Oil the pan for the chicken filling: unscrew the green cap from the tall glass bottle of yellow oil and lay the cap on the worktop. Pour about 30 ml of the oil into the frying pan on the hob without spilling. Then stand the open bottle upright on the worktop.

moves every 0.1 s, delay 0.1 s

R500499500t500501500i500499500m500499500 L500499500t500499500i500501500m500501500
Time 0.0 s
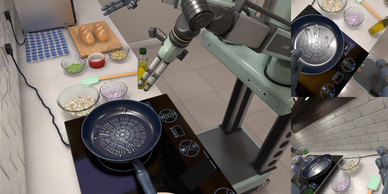C543 R473617519450507414421536549126t500425646i512574647m488574647e527615563 L513619409465590525551496586126t500575645i512426647m488426647e555574404

R502503498501499501500t500512500i500488500m500488500 L500499507499502501500t500488500i500512500m500512500
R505508495503497502500 L501499518496506502500i500512500m500512500
R510516491505495503500t500510499i500490499m500490499 L502499533493510504500t500489500i500511500m500511500
R513522488507492504500t500507499i500490499m500490499 L502498547491514505500t500493500i500511500m500511500
R516527486508491505500t500506500i500489500m500489500 L502498555490516505500t500494500i500511500m500511500
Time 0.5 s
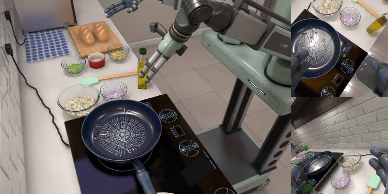C543 R475620516453509412418532547106t500438646i512561647m488561647e527616563 L513618417464590523558502582106t500562646i512439647m488439647e555575410

R518528485508490505500t500506500i500495500m500495500 L502499559489517505500t500495500i500509500m500509500
R519528485508490505500t500506500i500495500m500495500 L503499559489517506500t500494500i500504500m500504500
R520527485508489505500t500500501i500499500m500499500 L503498559489517506500t500497500i500500499m500500499
R521526486508489506500t500507501i500489500m500489500 L503498558489516505500t500493501i500509500m500509500
R522526486507488506500t500503500i500498500m500498500 L502499558489516504500t500498500i500501500m500501500
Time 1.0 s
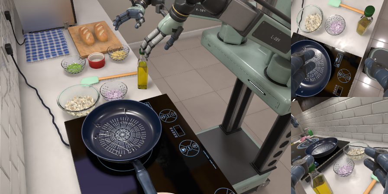C543 R484634510466517407409519537090t500444646i512552647m488552647e528623560 L514618443461591517576521562088t500555646i512449647m488449647e559575435

R522526487506488506500t500504499 L502500558489517504500t500495499i500504500m500504500
R523525487506488506500 L501501558489517504500t500500499i500497500m500497500
R524524488505488506500i500502500m500502500 L499505558489517504500t500500499
R525524488505488506500 L496511557489517504500
R523521489504488505500 L494516548490517503500
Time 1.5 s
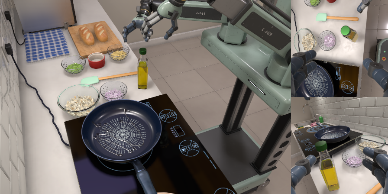C543 R495646504482522404402507520083t500449645i512550647m488550647e530630556 L514619470459591511587535535083t500551645i512451647m488451647e561576459

R520518491504490504500 L492520536491516502500
R515513494502492503500 L491520521493513502500
R511509495502494503500 L492518510495510501500
R507505497 L495512503497507501500
hold
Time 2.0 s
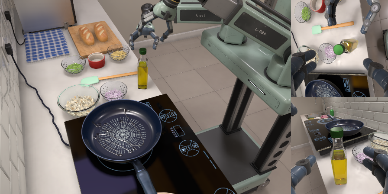C543 R503653501493526404400500507084t500449645i512550647m488550647e531634554 L511628483459591508591540511084t500551645i512450647m488450647e559583473

hold
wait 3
R500499499
R500498499 L500498499
hold
hold
